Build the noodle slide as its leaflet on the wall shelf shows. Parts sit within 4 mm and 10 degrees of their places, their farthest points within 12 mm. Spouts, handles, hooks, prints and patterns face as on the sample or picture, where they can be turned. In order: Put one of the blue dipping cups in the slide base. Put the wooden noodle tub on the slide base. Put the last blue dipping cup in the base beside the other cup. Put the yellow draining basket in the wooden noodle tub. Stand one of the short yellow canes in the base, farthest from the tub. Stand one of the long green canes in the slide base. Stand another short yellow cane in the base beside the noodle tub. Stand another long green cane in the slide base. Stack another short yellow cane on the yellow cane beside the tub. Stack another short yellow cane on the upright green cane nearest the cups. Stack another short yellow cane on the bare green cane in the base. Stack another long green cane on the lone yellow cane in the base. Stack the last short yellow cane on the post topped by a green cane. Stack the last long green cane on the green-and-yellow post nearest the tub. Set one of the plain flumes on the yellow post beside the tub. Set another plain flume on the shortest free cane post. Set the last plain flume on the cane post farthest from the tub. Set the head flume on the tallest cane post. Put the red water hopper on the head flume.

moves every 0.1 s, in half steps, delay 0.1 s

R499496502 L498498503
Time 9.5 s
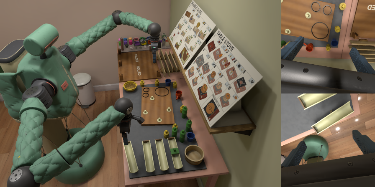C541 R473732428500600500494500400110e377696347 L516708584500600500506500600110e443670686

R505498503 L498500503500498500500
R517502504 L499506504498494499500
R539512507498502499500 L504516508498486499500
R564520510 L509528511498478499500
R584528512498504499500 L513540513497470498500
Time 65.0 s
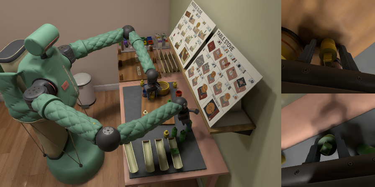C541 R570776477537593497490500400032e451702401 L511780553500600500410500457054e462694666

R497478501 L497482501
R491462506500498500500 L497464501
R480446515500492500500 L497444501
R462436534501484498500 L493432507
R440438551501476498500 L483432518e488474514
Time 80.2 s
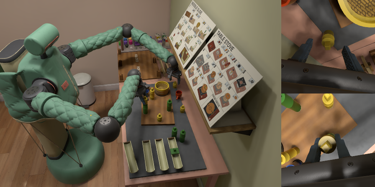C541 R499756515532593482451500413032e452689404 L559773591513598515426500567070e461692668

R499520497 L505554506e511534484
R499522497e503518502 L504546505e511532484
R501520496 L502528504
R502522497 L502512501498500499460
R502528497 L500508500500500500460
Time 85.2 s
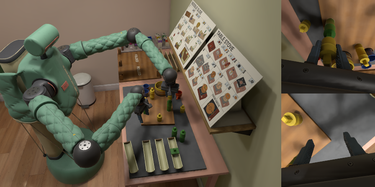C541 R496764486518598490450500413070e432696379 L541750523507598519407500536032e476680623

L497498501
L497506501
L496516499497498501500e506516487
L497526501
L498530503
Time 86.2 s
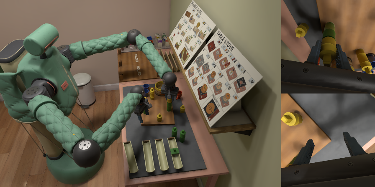C541 R496764486518598490450501413070e432696379 L541758522507598518406501535032e477684623

L499524504
L499530504
L499532504
L499520504
L498506503
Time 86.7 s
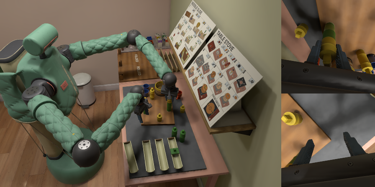C541 R496764486518598490450501413070e432696379 L541758522507598518406500535032e477685622

R499496502 L498504503
L498502503
hold
hold
L498502503500500500522
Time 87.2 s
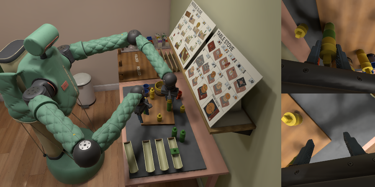C541 R496764486518598490450501413070e432696379 L541758522507598518406500535032e477684623

hold
hold
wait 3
L498502503
hold
L497494501
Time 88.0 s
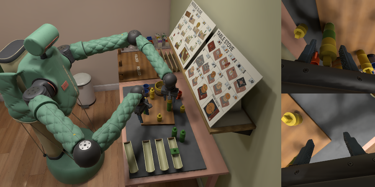C541 R496764486518598490450500413070e432696379 L541759522507598518406500535054e477685623

L496484499
L495470497
L495446494
L489426488498498499500
L472410484492496497500
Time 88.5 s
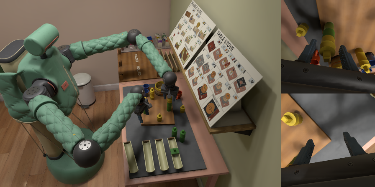C541 R496764486518598490450500413070e431696379 L540752521507598518406500535054e477680622

L453406484487494498500
L435412492484490499500e486470531
L417422497484488499512e484472538
L407430502484488499500e483480546
R500496500 L403438504484488499500e482484548
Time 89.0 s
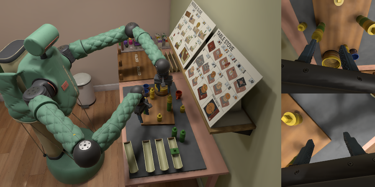C541 R496764486518598490450501413070e431696379 L525730518508599507404506527066e472670634

R509496497 L401442507484486499500
R520492492 L398444507484486499500
R541486482 L399446509486486500500
R561482471 L397446509486486500500
R579478462 L399450509486486500500e477482540
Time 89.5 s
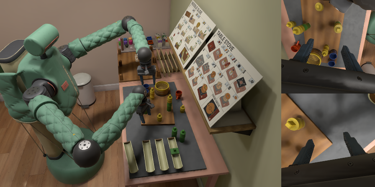C541 R503762483518598490450501413070e431696379 L499715520510599494402511514066e465664647

R590474457 L398448510487486498500
R593474457 L398448510487486498500
R594476455 L397448512485486497500
R594478458e525496527 L400450511485486497500e473478532
R595480456 L403452511488486497500e474474528
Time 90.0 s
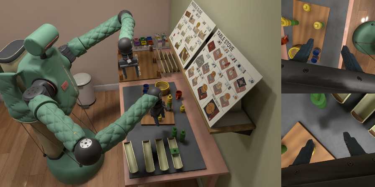C541 R526757471517598491450500413070e434694382 L473702522514597483401515500066e457656658

R594486455 L414458509489488498500e479478520
R587494458 L432468507491492499500e484486516
R575506464 L455476505494494498500
R559514475 L472486505
R536512483 L485492504
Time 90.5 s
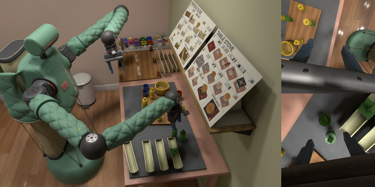C541 R549756460517598491450500413070e440695388 L455694524519595477402517490066e452650662

R518508491
R507504497
hold
hold
L499498502
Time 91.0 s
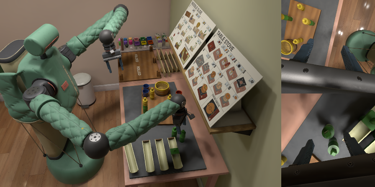C541 R553759458518598490450501413070e441696389 L454694524519596477402517490066e452650662

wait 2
R499494502
hold
R496494502
R496496502
hold
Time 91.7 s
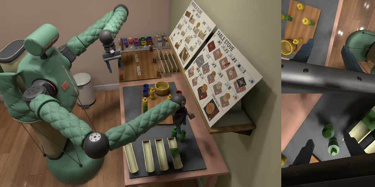C541 R553758458518598490450501413070e441696388 L454694524518596477402517490066e452650662

hold
R500508500499498502500
R503524499
R507546497
R509560494
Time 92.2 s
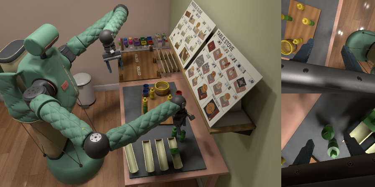C541 R554764458517598490451500413070e442698389 L454694524518596477402517490066e452650662

R509562494
R508550496
R506532499
R501520498
hold
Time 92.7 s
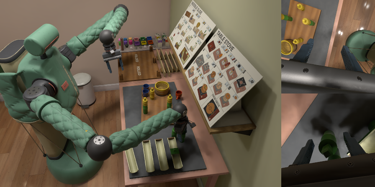C541 R556776456517598490451500413070e443704390 L454694524518596477402517490066e452650662

hold
hold
R499496502500500500460
R499496502500502500460
R498496503500500500460
R498496503500500500460
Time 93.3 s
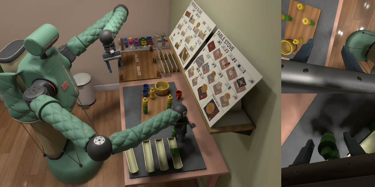C541 R556776456517598490450500413057e443704390 L454694524518596477402517490066e452650662

R499496502500500500460
R499496502500500500490
R497496501500500500490
R497496501500500500490
R499492502
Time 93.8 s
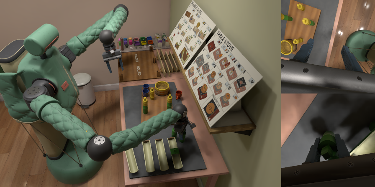C541 R556776456517598490451500413032e443704390 L454694524518596477402517490066e452650662

R499482502
R503464507499498497500
R507444515
R511434530499494494500e521474526
R509436547500492493500
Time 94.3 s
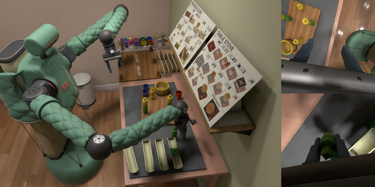C541 R558767459519598491452501412032e444700392 L454694524518596477402517490066e452650662

R495438564502490494500
R472444576501492498500
R452448576500492500500
R435454574499494502500
R424464569499494504500
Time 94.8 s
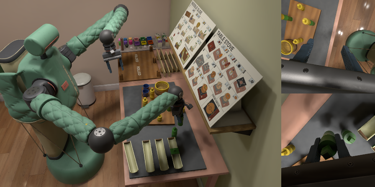C541 R550753477522597492459502409032e445693394 L454694524518596477402517490066e452650662

R419472565499494504500
R418480560499494504500
R414490558499496504500
R424500550499496504500e504498505
R437506542
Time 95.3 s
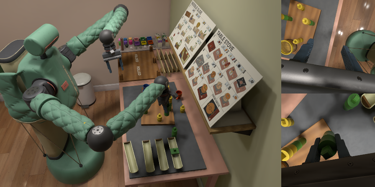C541 R529750493520598493463500407032e445691394 L454694524518596477402517490066e452650662

R456508528501498503500
R470508518
R484504509
R492500504
R496498502
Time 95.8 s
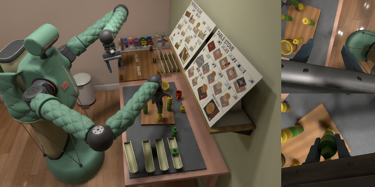C541 R523752497518598493464500407032e445691394 L454694524518596477402517490066e452650662

hold
hold
R497506501500498500500
R496518499
R497528501
R499530502
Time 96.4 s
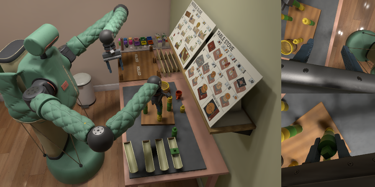C541 R522756497518598493465500406032e445693394 L454694524518596477402517490066e452650662

R499524502
R497520501
R497520501
R500520500
R500520500500500500500
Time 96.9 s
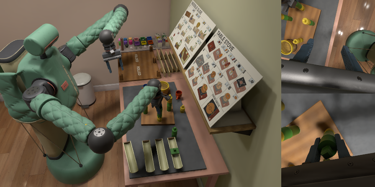C541 R522761497518598493465500406032e445696394 L454694524518596477402517490066e452650662

R500520500
R500526500
R500530500
R500516500
R497502501
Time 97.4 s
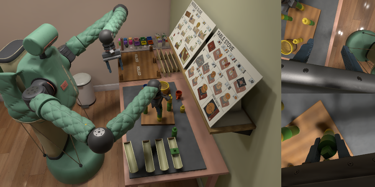C541 R522761497519598493465500406032e446696394 L454694525519595477402517490066e452650662

R497500501
hold
hold
hold
R497500501500500500522
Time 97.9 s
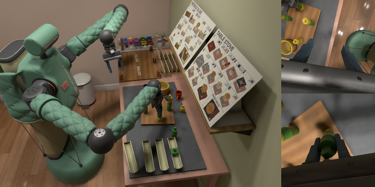C541 R522761497519598493465500406032e445696394 L454694524519596477402517490066e452650662

hold
hold
hold
R497492501
R496484502
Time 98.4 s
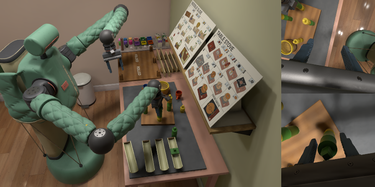C541 R522761497518598493465500406054e445696394 L454694524518596477402517490066e452650662

R493472503
R491454503e501480503
R489438505e501470506
R496436502500502500500
R507446497500504500500
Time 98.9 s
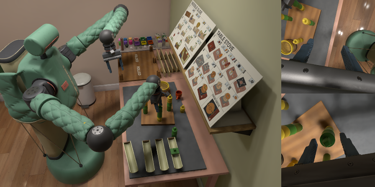C541 R521749497519598493465500406054e444689394 L454694524518596477402517490066e452650662

R529464493501506498500
R551480493503508499516
R571504503506510499500
R584524516506510499500
R582542532506510499500
